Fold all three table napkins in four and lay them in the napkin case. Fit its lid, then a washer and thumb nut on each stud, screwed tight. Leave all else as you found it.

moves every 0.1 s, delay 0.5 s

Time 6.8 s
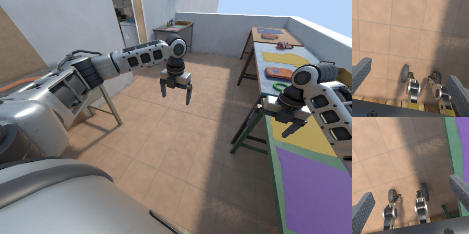C547 R584595317500600500589500454110e594568251 L497589355500600500588500453110e431544327 E528546

R501500499 L501500500 B502500508
B503500500
R500500500500501500500 B509500489
B519500476
R501501500 L502501501 B530499464
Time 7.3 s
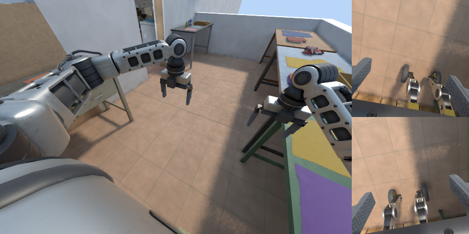C547 R584596317500600500589500454110e594568251 L497589355500600500588500453110e432544327 E528546

R502501500 L503501501 B539498454
B547498445
B554497437
B559496431
B562496427
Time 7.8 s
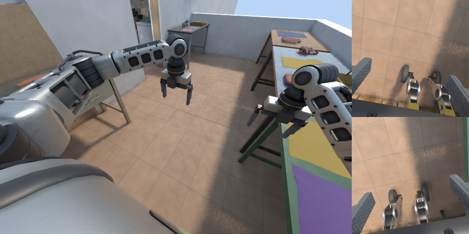C547 R584595317500600500588500453110e593568251 L498589356500600500588500453110e430544325 E528546

L502500500 B563496424
R501500499 B564495424
B562495426
B559496429
B554497435
